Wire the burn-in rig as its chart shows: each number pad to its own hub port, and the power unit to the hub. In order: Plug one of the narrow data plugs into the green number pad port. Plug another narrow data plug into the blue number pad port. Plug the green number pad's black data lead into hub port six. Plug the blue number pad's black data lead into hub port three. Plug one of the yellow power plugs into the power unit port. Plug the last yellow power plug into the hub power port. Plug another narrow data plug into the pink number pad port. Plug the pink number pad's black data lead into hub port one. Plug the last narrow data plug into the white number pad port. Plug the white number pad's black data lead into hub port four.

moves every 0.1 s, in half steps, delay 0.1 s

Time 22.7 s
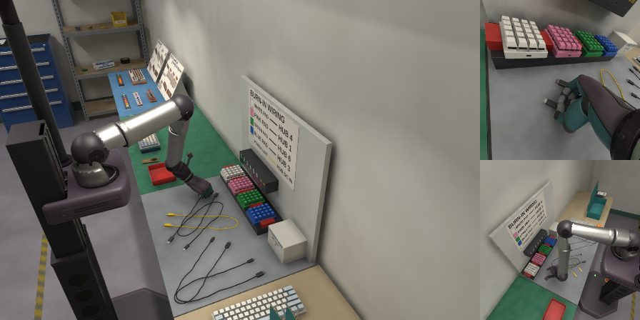C533 R448760577509597523593500464000t517540603i520550606m506543568r490540561l479540555e437630543

Rm500500497l500500498
Rt503516492m500500497r500501497l500501498
Rl500501498
Rt503517491m500501498
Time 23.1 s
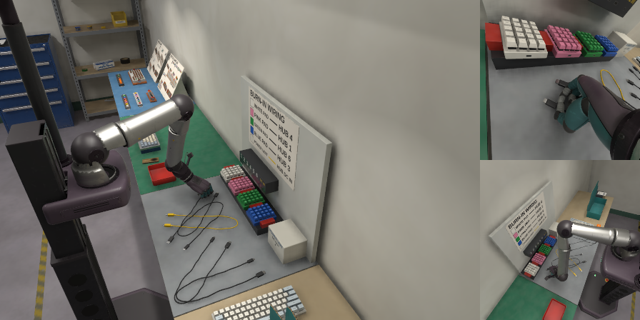C533 R448760577509597523593500464000t517540604i520549606m506543565r490541558l479540552e437630543

Ri504484489r499501499l500501499
Rm500501499
Rm500501499r499502499
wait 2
R498494498
R498482498
R498468498t503517490
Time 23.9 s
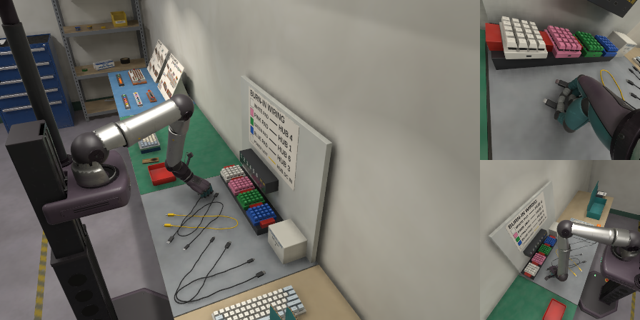C533 R448760577509597523593500464000t517540605i520549607m506545562r490543556l478542551e437630543

R497456496t503518489
R499454496
R499460496t503517489i503485488
R500472498t503516490i503486489
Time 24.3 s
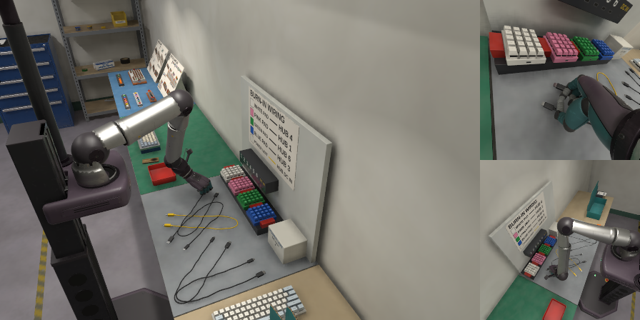C533 R448755577509597523593500464000t517541605i519549608m506545562r490543556l478542551e437625542

Rm500500501
hold
Ri503486489
Rr500500501
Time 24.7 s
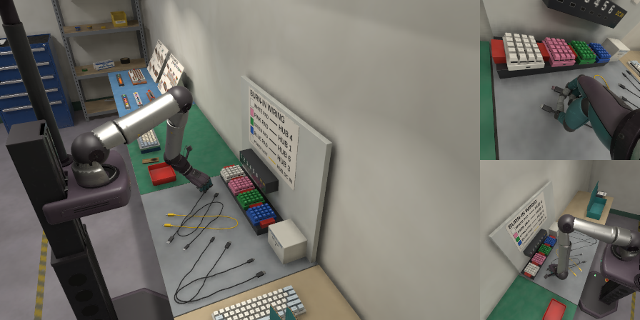C533 R448750577509597523593500464000t517541606i520550608m506545563r490543557l478542551e437622541

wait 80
R503512504t503515490i503487489l500500501
R503524510t502508495i502494494m500499503r500500502
R506536515t501497499i499506498m500500505r500497504l501499503
R506540515t500489502i498514500m500499509r500499505l501497505
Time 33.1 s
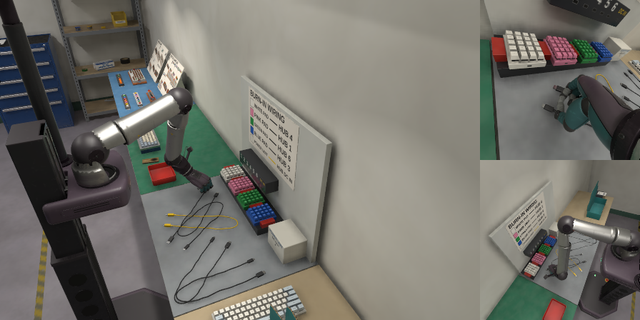C533 R449753578509597523593500464000t517541605i519550607m507544565r490542558l478542552e437623542

R506540511t500488502i498513501l501498506
R503538506t500491502m500499505r500500502
R500526502m500500502r500500502
Ri500501500m500500502r500500502l500500502
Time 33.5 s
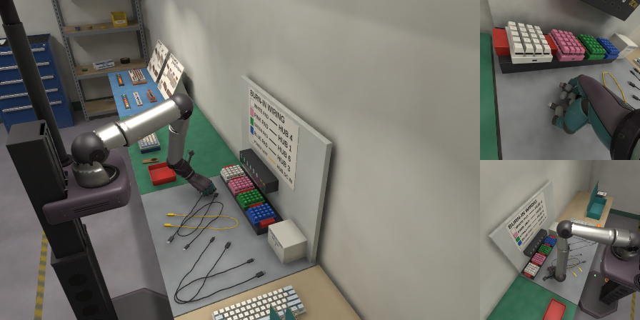C533 R450759580509597523593500464008t517531604i518564608m507544573r490541563l479539558e437630544

R497512492t500497503r500500502
R496510488r500500502
R494510483t500496505
R493510479t499495506r500499501
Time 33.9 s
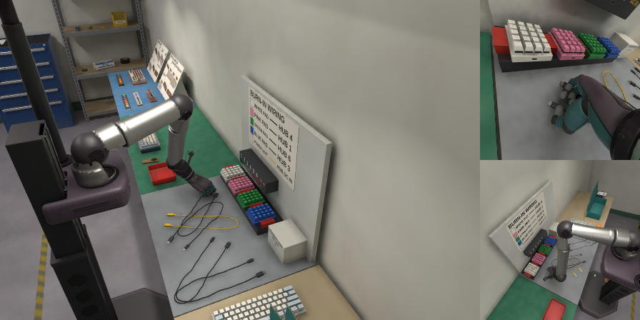C533 R449759579508597523593500464008t519531603i518565608m507544574r490541565l478539560e437630544

R491510475e504512497
R491510475t496495505e504512497
R491512479t494495505e502512500
Rt493494505e500512502
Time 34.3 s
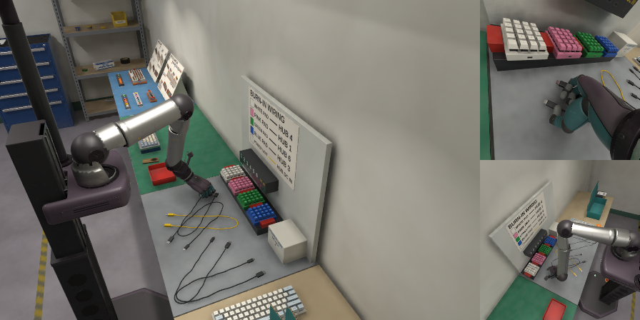C533 R448760576508597523593501464009t520530605i518565608m507544574r490540566l478539560e437630543

R500506498t496496503
R501504504t498498502
Rt498499501
hold
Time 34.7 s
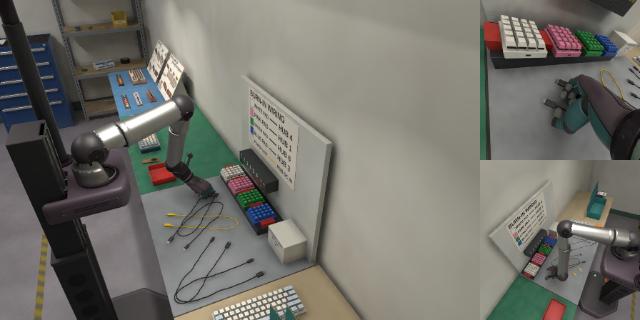C533 R448760576508597523593501464011t516528607i518565608m507544574r490540566l478539560e438630543

Rt500499502
hold
Rt501499502
Rt502499502
Rt502504500i500495500
Rt502505500
R500504498500500498500i501495500
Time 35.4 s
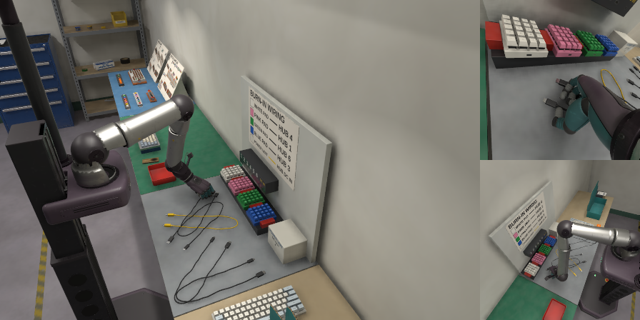C533 R448760577508597523593501464010t516529606i518564608m507544574r490540566l478539560e437631543

Ri501495500
Ri501495500
Rt501499500i500495500
Ri500495500
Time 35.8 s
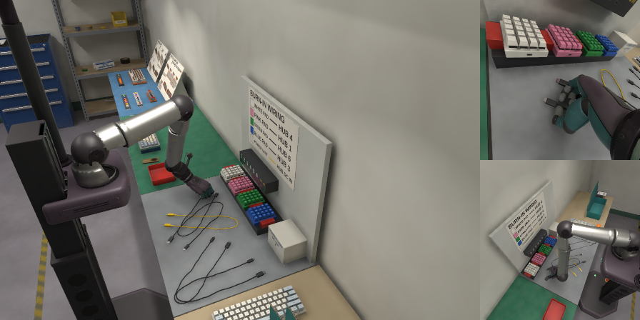C533 R448760577509597523593500464004t517532606i519558608m507544574r490540566l478539560e437631543

Rt500498500i500495500
Rt500500501i500499500
Rt501508497i501494496m500500498r500500499l501500499
Rt502516494i503489492m500500497r500500497l501500497
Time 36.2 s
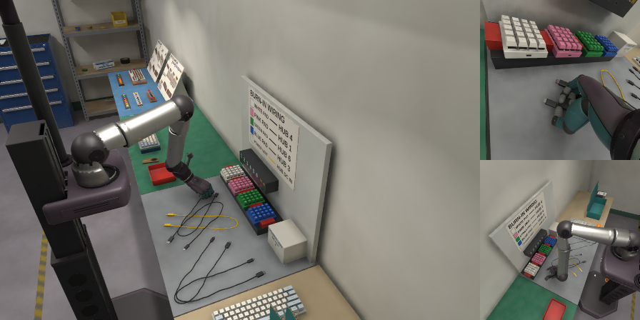C533 R448760577509597523593500464003t517531606i519554608m507544574r490540566l478539560e437631543

R500502498t502520491i503485489m500500497
Ri503486491m500500497r500500497
Rt502517491m500500497r500500497l501501497
Rt502518490i503484490m500500497
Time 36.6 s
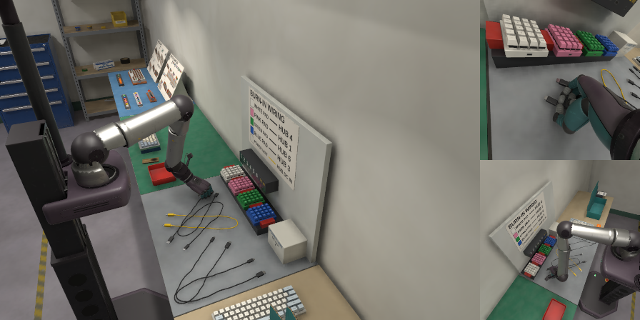C533 R448760577509597523593500464000t518536605i520551606m507544571r490540562l479539557e437631544

Rm500500497r500500497
Rm500500497r500501497l500500498
Rt502519489i503483488m500500497l500500498
hold
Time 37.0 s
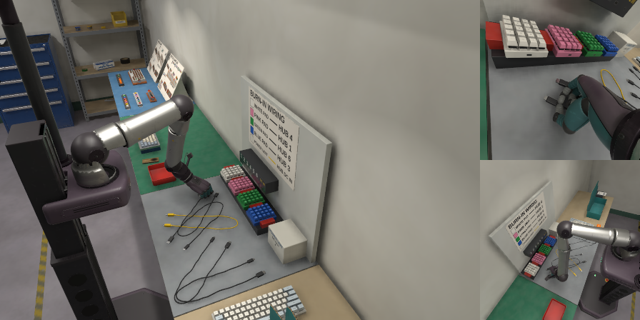C533 R448760577509597523593500464000t518536606i520551607m507544567r490540559l479540554e437631544

Ri504483488m500500497r500501498l500501498
R500502498
R500492498
R500480498t503520488i504483487m500501499r500501499l500501499
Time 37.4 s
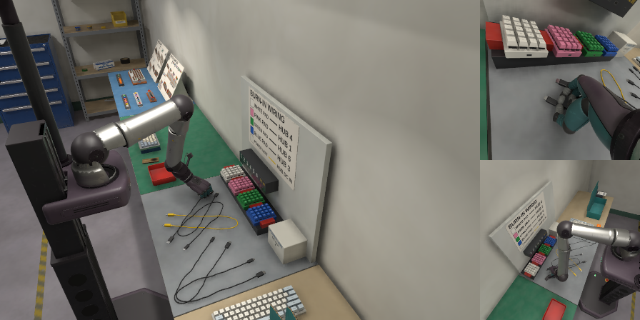C533 R448760577509597523593500464000t518536606i519550607m507544564r490541557l478541552e437631543

R500466498
R500454498t502517491i503485489m500501499
R498454498t501512494i502489493m500501499r499501499l500501499
R500458498t501510495i502490494
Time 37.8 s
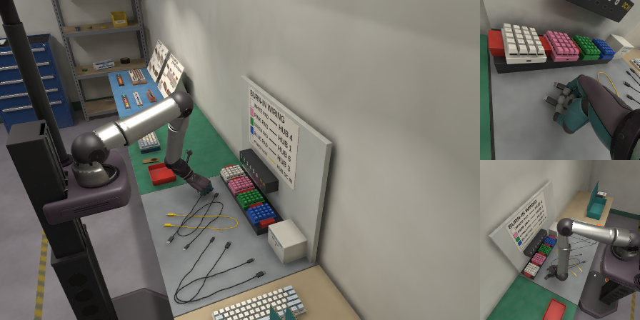C533 R448755577509597523593500464000t518536607i519551608m507545563r490542556l478542551e437627543

R500472498t501511494i502490493
hold
hold
hold
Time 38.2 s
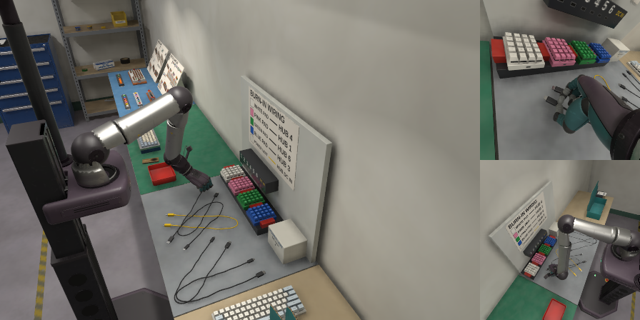C533 R448751577509597523593500464000t517536607i519551609m507546562r490543555l478543550e437622541

hold
R501488490500504500500
R502478482500510500500
R503472465498520498500
R504476453496530499500
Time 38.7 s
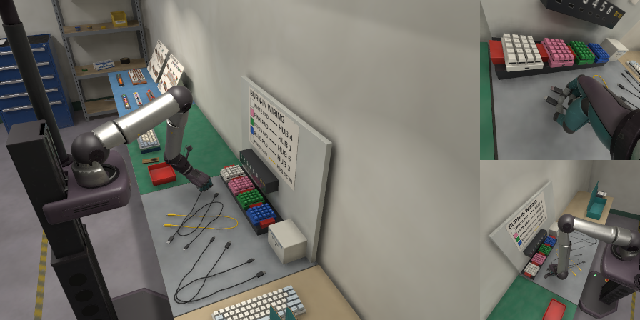C533 R449749576509597522593500462000t517536607i519551609m507546562r490543555l478543550e437621541

R508480440494544499500
R511486434494554499500
R513490428494562499500e519508477
R513494428492566499500e523514475
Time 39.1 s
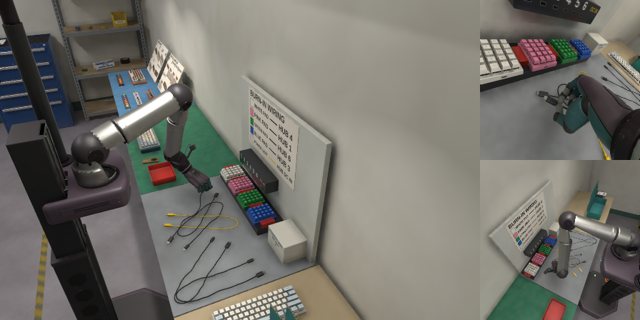C533 R450746567514597517582498443000t517536607i519551609m507546562r490543555l478543550e438618538

R513496428492568501500
R513500428492568501500i502489492l501499501
R515502427492568501500i502490493
R517506429492568503500
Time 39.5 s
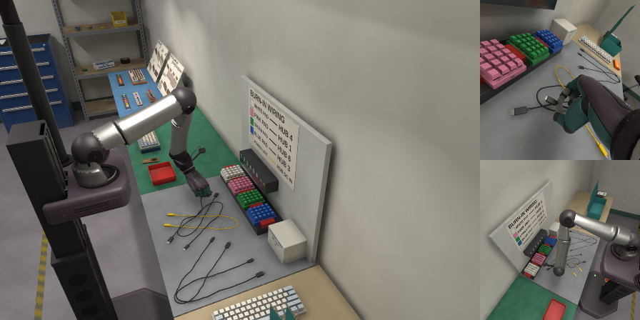C533 R453745555519598507555495417000t517536607i519551609m507546562r490543555l478542550e442620534

R521508431492564503500
R524510434493560505500
R527514444494550503500
R530518454496542503500
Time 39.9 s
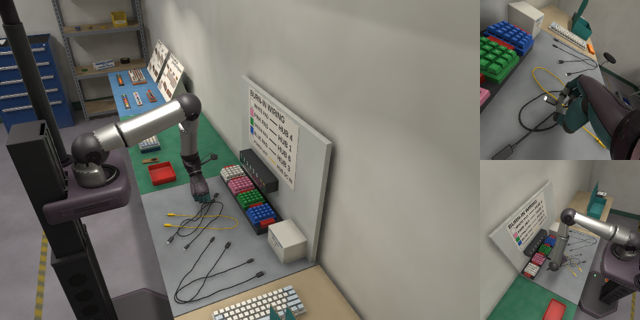C533 R456747543518598495521492403000t517536607i520551609m507546562r490543556l478542551e446624527

R531518472498526502500
R528514486498514502500
R520508495
hold
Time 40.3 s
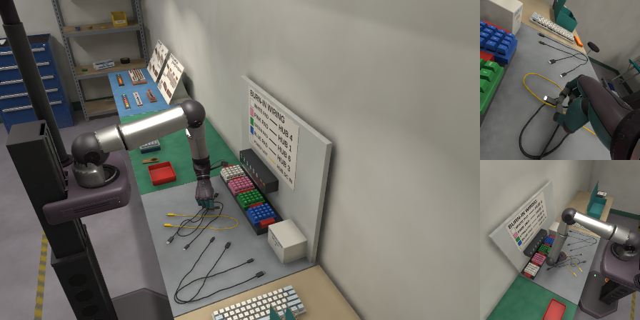C533 R460750537515598490502490401000t517536607i520551609m507546562r490543556l478542551e450628523

hold
hold
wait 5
R508498501502498500500
R519498504504498499500
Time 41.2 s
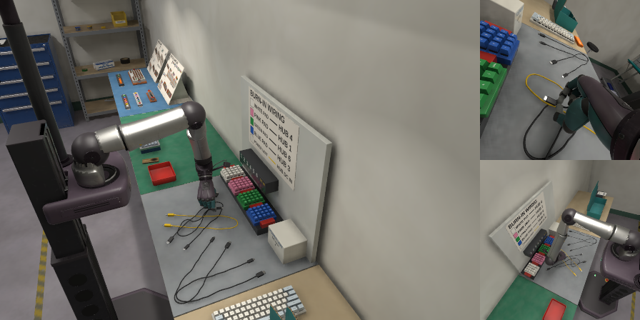C533 R462750537515598490501490401000t517536607i520551609m507546562r490543556l478542551e450629523

R533498508506496499500
R542498511506496501500
R546498514506494501500
R546496514506494501500
